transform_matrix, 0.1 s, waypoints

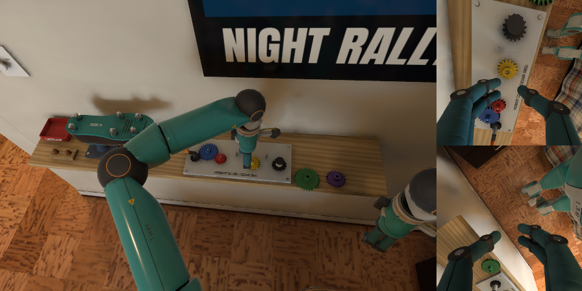R 313 -138 976, 1 3 -100, -83 55 1, 27, tips 0 -22 145, 12 22 147, -12 22 147. L 530 159 929, 0 6 -100, -100 -4 -1, 27, tips 0 22 145, 12 -22 147, -12 -21 147. Camera 124 134 1663, 51 13 -85, 6 -99 -11
right matrix: -0.554 -0.833 0.006 0.313 -0.832 0.554 0.035 -0.138 -0.032 0.015 -0.999 0.976; gripper: 0.027; thumb: 0.000 -0.022 0.145; index: 0.012 0.022 0.147; middle: -0.012 0.022 0.147
left matrix: 0.037 -0.999 0.004 0.530 -0.997 -0.037 0.065 0.159 -0.064 -0.006 -0.998 0.929; gripper: 0.027; thumb: 0.000 0.022 0.145; index: 0.012 -0.022 0.147; middle: -0.012 -0.021 0.147

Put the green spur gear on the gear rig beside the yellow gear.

right matrix: -0.555 -0.832 0.006 0.313 -0.831 0.555 0.035 -0.138 -0.033 0.014 -0.999 0.976; gripper: 0.026; thumb: 0.000 -0.021 0.144; middle: -0.012 0.021 0.146
left matrix: 0.007 -1.000 0.003 0.518 -0.999 -0.007 0.043 0.113 -0.043 -0.003 -0.999 0.929; gripper: 0.026; index: 0.012 -0.021 0.146; middle: -0.012 -0.021 0.146
